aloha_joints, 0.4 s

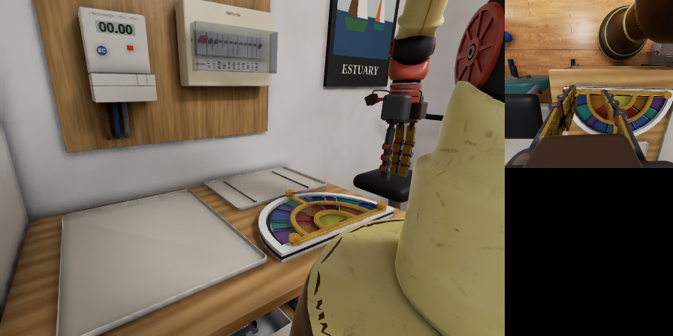R joints 71 4 37 101 -1 38 127, 190 -457 165, -1 0 -100, 29 96 0, 52. Torso joints 292. Base. Camera 92 251 361, 57 -76 -30, -80 -60 0
[1.231, 0.075, 0.652, 1.758, -0.012, 0.656, 2.218, 0.39, 0.292, 0.000, 0.000, 0.000]

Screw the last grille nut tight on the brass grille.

done
